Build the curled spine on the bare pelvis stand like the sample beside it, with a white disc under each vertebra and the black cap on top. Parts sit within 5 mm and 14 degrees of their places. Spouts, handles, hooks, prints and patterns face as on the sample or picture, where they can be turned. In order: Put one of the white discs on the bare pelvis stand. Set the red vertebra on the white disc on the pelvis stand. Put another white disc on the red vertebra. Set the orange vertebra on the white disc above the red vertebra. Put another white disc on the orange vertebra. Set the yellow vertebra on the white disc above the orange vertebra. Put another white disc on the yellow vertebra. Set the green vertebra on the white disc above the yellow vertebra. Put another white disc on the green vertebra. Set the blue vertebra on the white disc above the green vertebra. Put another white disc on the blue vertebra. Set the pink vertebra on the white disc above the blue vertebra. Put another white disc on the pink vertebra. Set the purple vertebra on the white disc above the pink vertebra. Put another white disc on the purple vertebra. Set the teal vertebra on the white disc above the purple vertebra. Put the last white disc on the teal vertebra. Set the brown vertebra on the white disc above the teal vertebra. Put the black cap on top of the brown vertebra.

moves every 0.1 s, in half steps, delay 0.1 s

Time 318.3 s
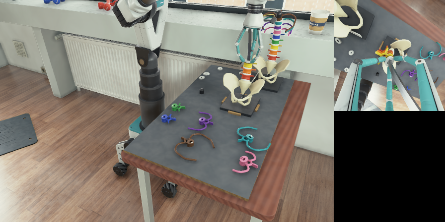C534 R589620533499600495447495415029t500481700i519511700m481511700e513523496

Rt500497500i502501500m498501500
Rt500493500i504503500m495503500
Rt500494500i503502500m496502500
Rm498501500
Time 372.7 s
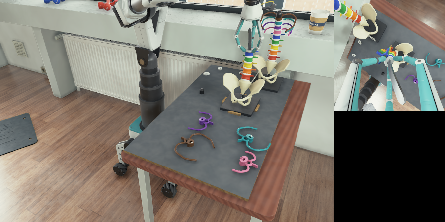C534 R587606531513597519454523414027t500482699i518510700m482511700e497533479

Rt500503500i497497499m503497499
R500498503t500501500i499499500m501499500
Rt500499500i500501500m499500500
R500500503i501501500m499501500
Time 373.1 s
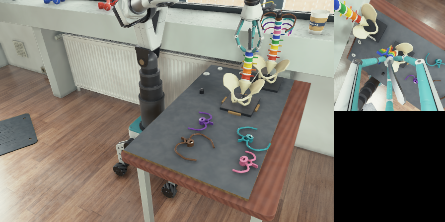C534 R587606531513597519454523414028t500481700i518510700m482511700e497533479

Rt500498500i502501500m498501500
Rt500497500i502501500m498501500
Rt500495500i504502500m496502500
Rt500496500m498501500
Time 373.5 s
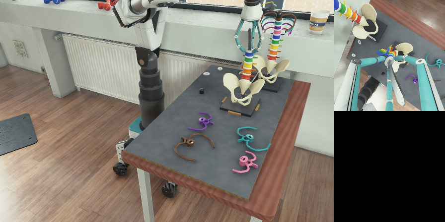C534 R587607531513597519454523414034t500478700i520512700m479513700e497533479

Rt500497500
hold
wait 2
R498486501
R498476497
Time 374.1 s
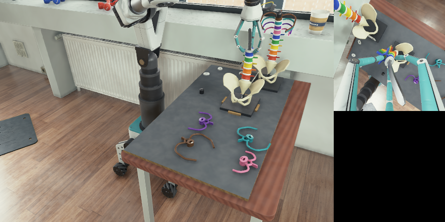C534 R587606531513597519454523414040t500474700i523513700m478514700e497533479

R499472486498502501500
R504478472500506503500
R509496449499512506500
R513516426498516507500e498510494
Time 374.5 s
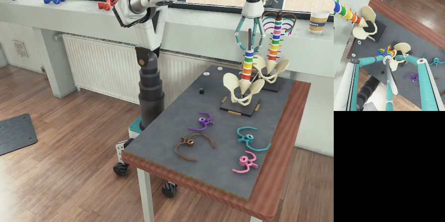C534 R588603527513597519452522415040t500474700i523513700m478514700e496533479

R509538404496520508500
R501550390494522509500
R488558382494522509500
R481560380496522508500
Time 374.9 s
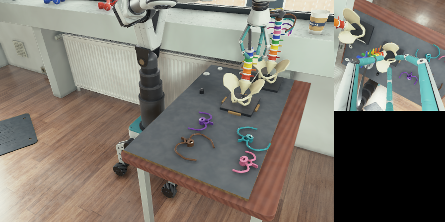C534 R589609511510598516442518421040t500474700i523513700m478514700e496535478

R474562383495522506500
R471562382495522506500e473530477
R468562385493522508500
R467564383493522508500
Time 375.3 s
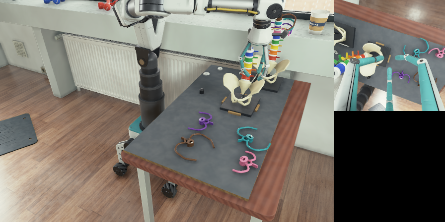C534 R585620490507599513432514428040t500474700i523513700m478514700e491541473

R465564384492522506500
R463564386494520505500
R462564387494520505500
R463564388494520505500
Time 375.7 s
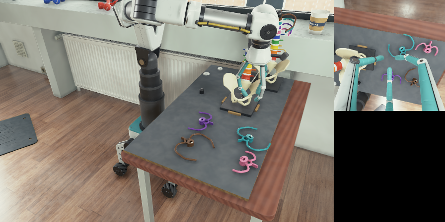C534 R578632469505600509423509437040t500474700i523513700m478514700e487546470

R463566388494520505500e495538489
R463566388494520505500e500536493
R462568387494520505500e501544494
R462566391492520503500e504556492
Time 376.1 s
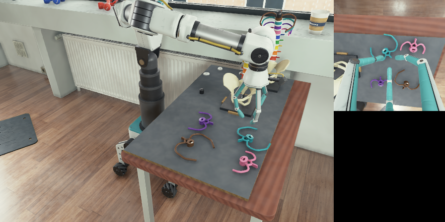C534 R572643450502600505416505447040t500474700i523513700m478514700e485552468

R463566398492518503500e505562494
R467564410492516503500
R474556430494514502500
R482550449494510502500
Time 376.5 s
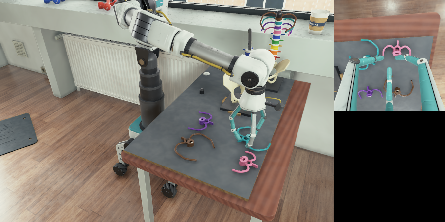C534 R566655432501600502410501456040t500474700i523513700m478514700e485561467

R488538469
R494528485
hold
hold
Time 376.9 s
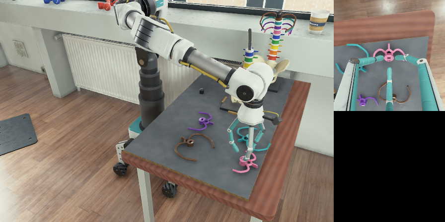C534 R564662426500600500409500459040t500474700i523513700m478514700e487566467

R499498506500502500500
hold
hold
hold
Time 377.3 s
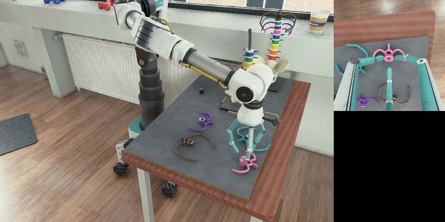C534 R564663426500600500409500460040t500474700i523513700m478514700e487567467

R498500504
R501506504
R501518504
R502526506
R499528506
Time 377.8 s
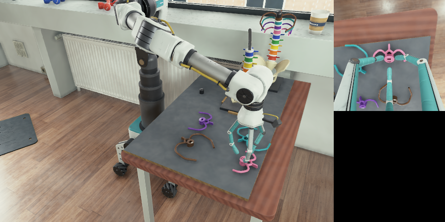C534 R564665426500600500409500460040t500474700i523513700m478514700e488567467

R498526504
R497518502
R498510504
R498504504
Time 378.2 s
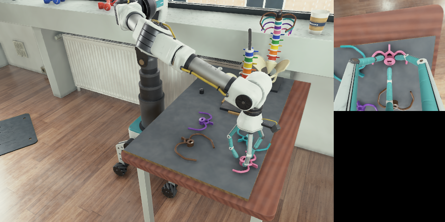C534 R564669426500600500409500460040t500474700i523513700m478514700e488570467

hold
hold
hold
Rt500503500i497498500m503497500
Rt500505500i495497500m505496500
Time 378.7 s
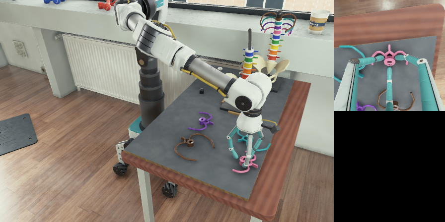C534 R564670426500600500409500460039t500474700i523513700m478513700e488571467

Rt500505500i495497500m505497500
Rt500505500i495497500m506497500
Rt500500499i499499499m505497499
Rt500502499i498498499m502499499
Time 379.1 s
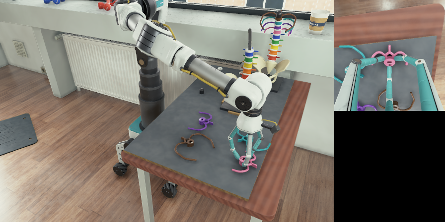C534 R564670426500600500409500460029t500479700i519512701m484509700e488571467

Rt500506498i492495497m506497497
Rt500511497i486492495m511494496
Rt500509498i487492496m510494497
hold
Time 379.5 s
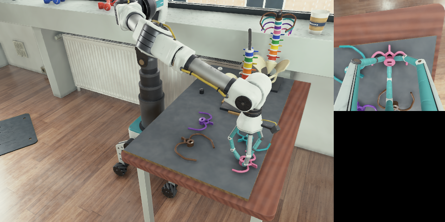C534 R564670426500600500409500460027t500480699i518511700m485509699e488571467

hold
hold
hold
R500494503
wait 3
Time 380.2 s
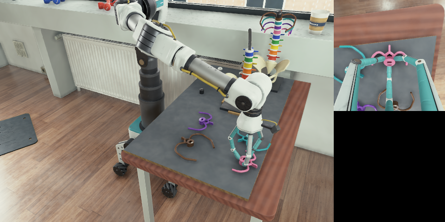C534 R565670426500600500409500460027t500479699i518511700m485508699e489571467

R498486504
R498474504500498500500
R499450508500496500500
R499430518502490499500
R503408538505480496500
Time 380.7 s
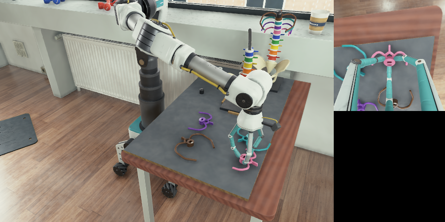C534 R564667426500600501409500459027t500479699i518511700m485508699e488569467

R504398556508470494500
R508394571510462493500
R510398577511458492500e470456497
R509402580510456490500
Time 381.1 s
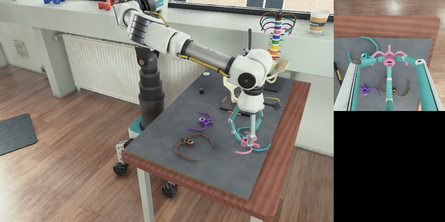C534 R566651434503600504416504446027t500479699i518511700m485508699e482561466

R509406580512456489500t500509497m511495496
R507408581510456490500
R507410581512456489500
R510412582511456487500
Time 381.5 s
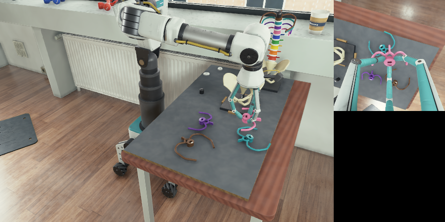C534 R568635448507599511433513427027t500480699i518511700m485509699e477554465

R509412580509456486500
R506414580508456484500
R507412581508456484500
R509414583508456484500e492480503
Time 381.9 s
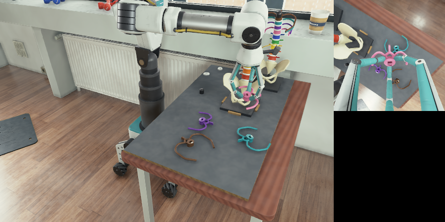C534 R570621461511598518456521413027t500480699i518511700m485509699e473550465

R510414582507456485500
R510414582507456482500
R510416582506456481500
R509418580506458481500
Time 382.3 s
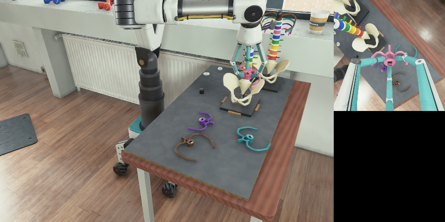C534 R572606475514596525482528406027t500480699i518511700m485509699e472546466

R509418580505458479500
R509418583505458479500
R510418582505458479500e509486506
R509418583505460479500e510482507
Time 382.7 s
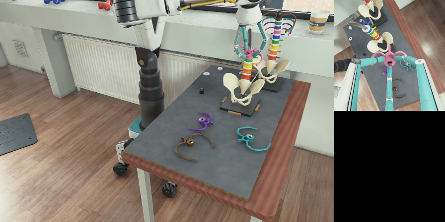C534 R574593489518593532509531405027t500480699i518511700m485509699e473544466

R511420583503460478500e510484507
R510426582503462478500e513486508
R511434576503464478500
R511448566503470480500t500508499i487492496m510493497
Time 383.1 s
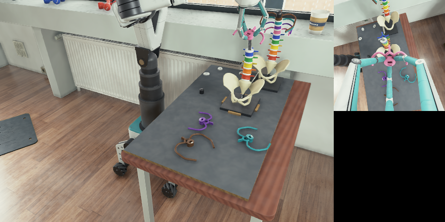C534 R576579503522590538535530411027t500480699i518511700m485509699e475540468

R510462557503476483500
R509484550502484489500
R511502542501488492500
R509512533
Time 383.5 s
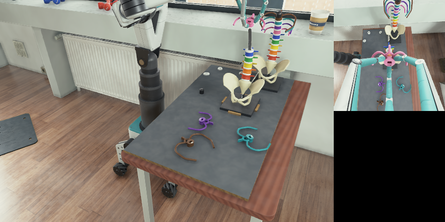C534 R578572513524587543551526418027t500479700i518511700m484508700e477539469

R508514521
R504510512
R500504507
Rt500509497i489492496m511495496
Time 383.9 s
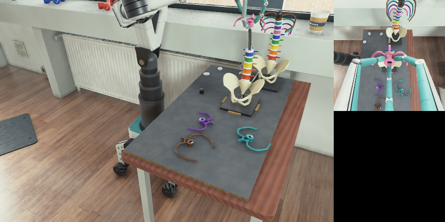C534 R580574517525586544554525420027t500479700i518511700m484508700e479541469

hold
hold
hold
hold
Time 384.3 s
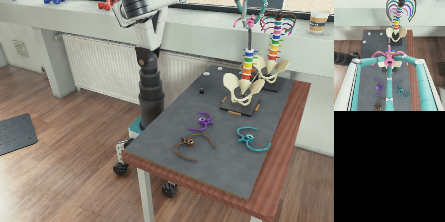C534 R580575517525586544554526420027t500480699i518511700m485509699e479541469

hold
R500498503
R500500503
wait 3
R499500506498502501500
R500504507
R502506509
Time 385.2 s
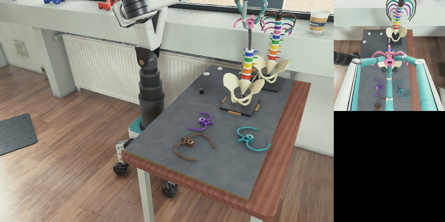C534 R580575517525586544554525420027t500480699i518511700m485509699e479541469

R503510510500502500500
R503512510
R503512510
R504512512
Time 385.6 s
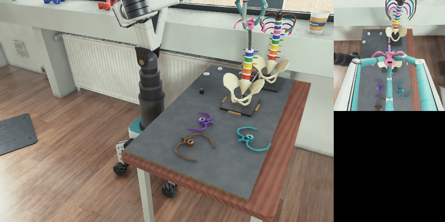C534 R580577518525586544553525419027t500480699i518511700m485509699e479541469

R505514514i487492496
R506520518497500502500e507498502
R509528523492500503500
R514536529488500507500
